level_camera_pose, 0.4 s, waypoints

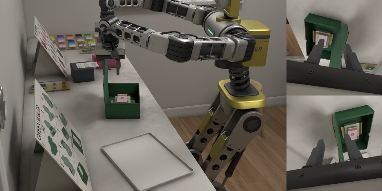R -167 553 1722, -1 96 -27, 100 3 4, 44. L -123 554 1415, -1 97 23, -100 0 -5, 44. Base. Camera 792, 1 42 91, 100 -1 0
R458638680499596473600503504044 L469638604499597523400500495044 B500500500

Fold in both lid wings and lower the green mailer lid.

R458638681 L462638603499597525400500495044
